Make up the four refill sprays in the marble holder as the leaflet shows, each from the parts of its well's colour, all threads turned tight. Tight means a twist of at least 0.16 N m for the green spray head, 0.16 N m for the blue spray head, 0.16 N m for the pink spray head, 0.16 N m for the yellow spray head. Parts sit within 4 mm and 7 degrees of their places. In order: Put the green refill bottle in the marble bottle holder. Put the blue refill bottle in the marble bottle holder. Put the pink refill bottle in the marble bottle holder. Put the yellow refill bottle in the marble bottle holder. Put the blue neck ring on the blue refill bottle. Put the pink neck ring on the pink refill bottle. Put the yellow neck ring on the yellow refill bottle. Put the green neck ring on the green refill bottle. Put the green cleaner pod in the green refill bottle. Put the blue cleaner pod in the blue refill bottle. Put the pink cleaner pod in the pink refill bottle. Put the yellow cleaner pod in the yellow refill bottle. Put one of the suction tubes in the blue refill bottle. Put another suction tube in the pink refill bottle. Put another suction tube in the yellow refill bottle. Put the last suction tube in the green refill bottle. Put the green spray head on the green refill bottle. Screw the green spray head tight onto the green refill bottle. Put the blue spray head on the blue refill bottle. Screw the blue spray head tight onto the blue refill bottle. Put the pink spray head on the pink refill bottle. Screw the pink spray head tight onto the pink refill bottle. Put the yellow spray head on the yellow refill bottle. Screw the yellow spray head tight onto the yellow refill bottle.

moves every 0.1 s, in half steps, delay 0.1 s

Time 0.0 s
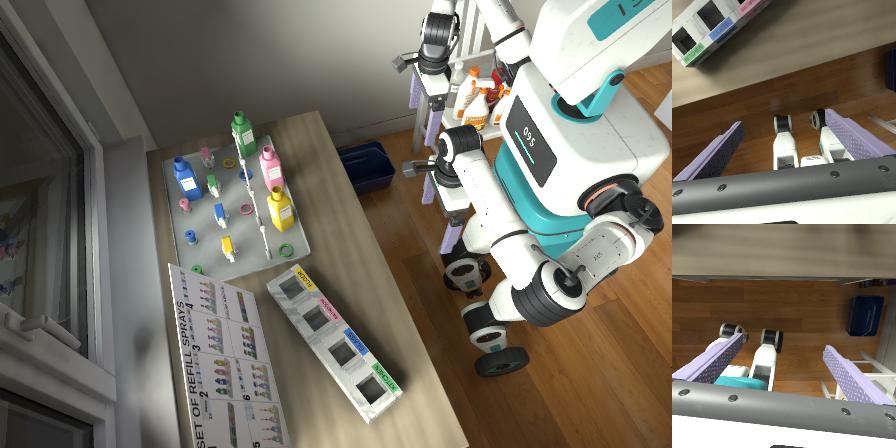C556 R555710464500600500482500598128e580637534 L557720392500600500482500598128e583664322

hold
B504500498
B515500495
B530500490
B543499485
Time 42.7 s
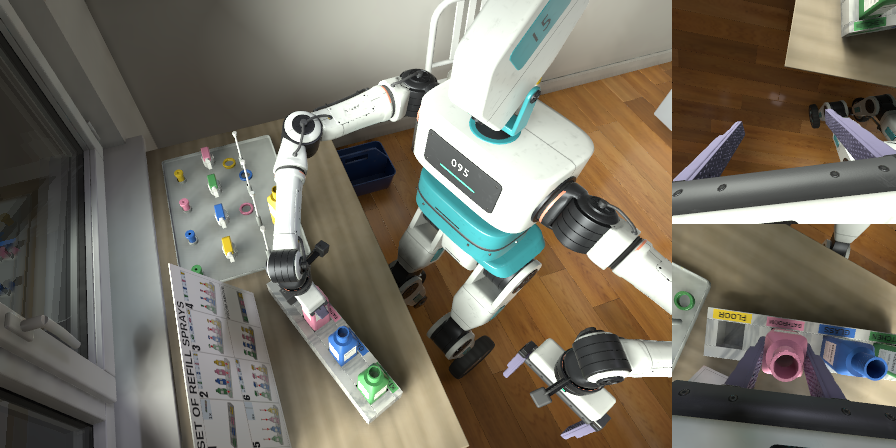C556 R486761362516598513560501420054e481680426 L596732298500600500440500580128e667685307

R500520500
R500540500
R500542500e504514492
R500528500
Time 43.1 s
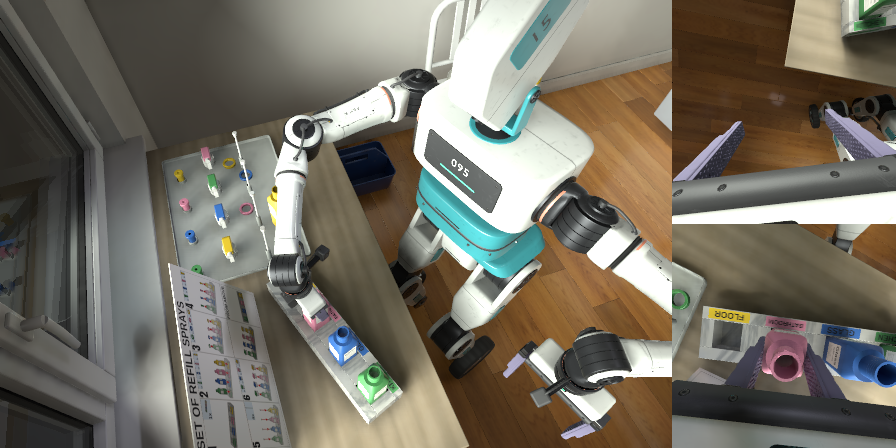C556 R486767362516598514560501420054e481682426 L596732298500600500440500580128e667685307

R500514500
hold
hold
hold
R500500500500500500522
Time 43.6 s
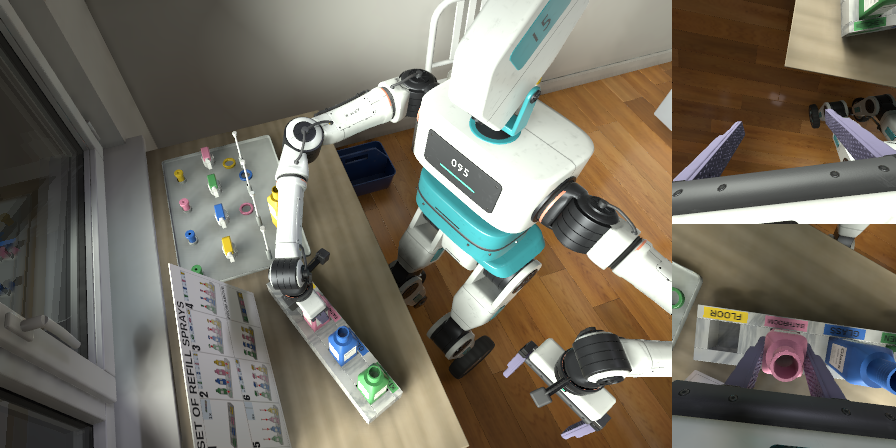C556 R486769362516598513560501420054e482683425 L596732298500600500440500580128e667685307

hold
hold
hold
hold
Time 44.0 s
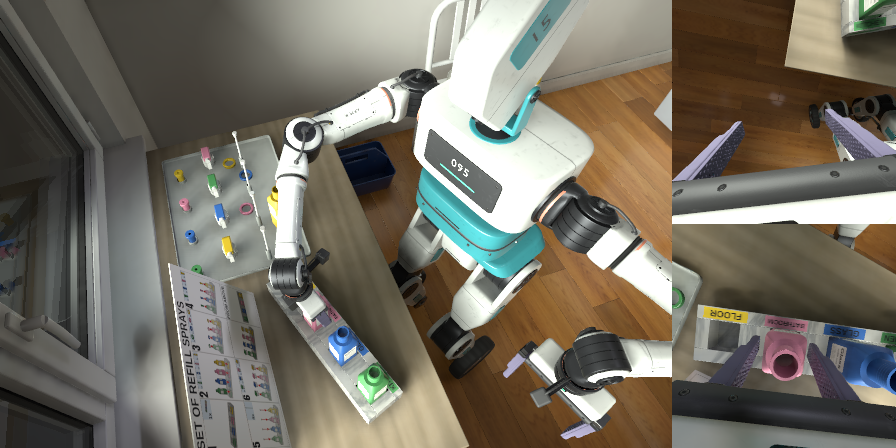C556 R486769362516598513561501420076e482683425 L596732298500600500440500580128e667685307

hold
R500486500
R500460500
R500432500
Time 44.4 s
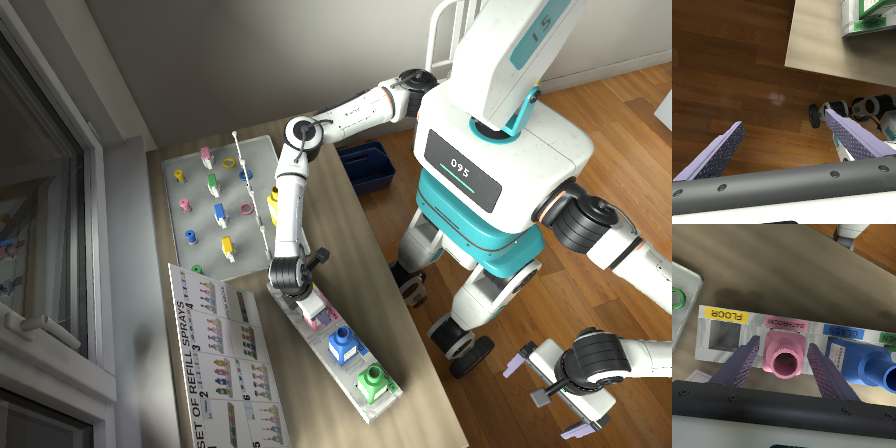C556 R486767362516598513561501420076e482683426 L596732298500600500440500580128e667685307

R500410503
R494404518500500500500
R485410538498500501500
R477432563497500503500
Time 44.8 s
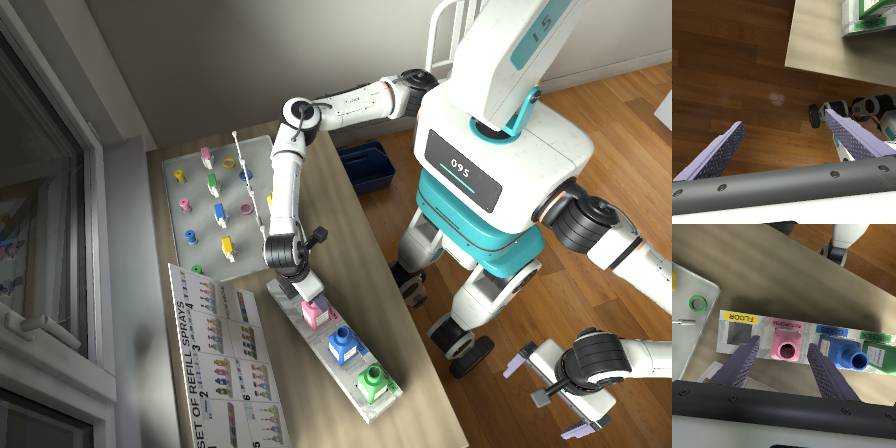C556 R485746366515598512560500420076e479671433 L596732298500600500440500580128e667685307

R470460582498500504500
R466482593498500504500
R465494596497500505500
R465500599497500505500
